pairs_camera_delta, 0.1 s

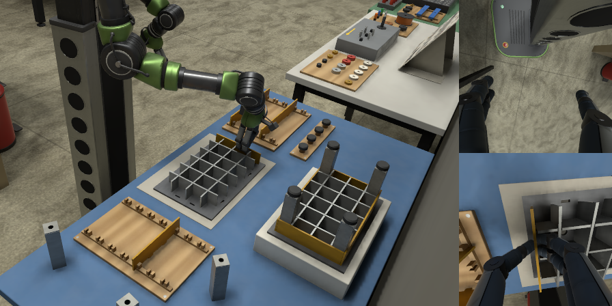R 50 -19 1333, -19 81 55, -52 39 -76, 0, tips 0 -7 144, 12 7 146, -12 7 146. L -309 -331 1642, -19 76 62, -89 -40 22, 126, tips 0 75 145, 12 -74 147, -12 -74 147. Base. Camera 822, 9 -80 -60

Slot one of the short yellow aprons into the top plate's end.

R: position x=-1 y=+2 z=+0 rotation rx=-1.3 ry=-0.7 rz=+0.7 thumb thumb_x=+0 thumb_y=+23 thumb_z=-13 index index_x=+0 index_y=-20 index_z=-11 middle middle_x=+0 middle_y=-24 middle_z=-14 | L: position x=+0 y=+0 z=+0 | base forward=+0 left=+0 turn_left=+0.0
